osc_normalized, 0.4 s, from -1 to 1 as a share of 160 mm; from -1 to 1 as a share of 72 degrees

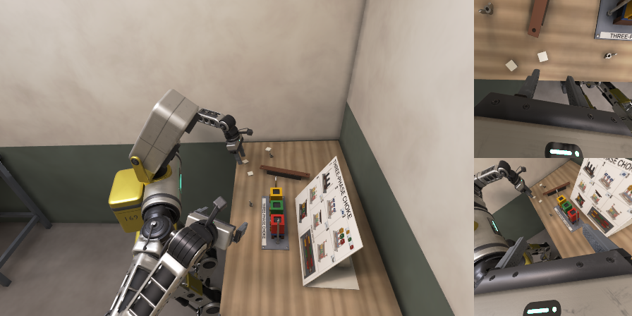R 245 -264 395, 38 72 -58, 83 -54 -13, 110. L 377 300 135, 23 -10 -97, -41 -91 0, 52. Base. Camera 251 -742 988, 8 77 -63, 98 -16 -8

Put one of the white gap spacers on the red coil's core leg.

[0.000, 0.000, 0.000, 0.000, 0.000, 0.000, -1.00, 0.185, 0.075, -0.417, -0.048, -0.202, 0.271, 0.06, 0.000, 0.000, 0.000]
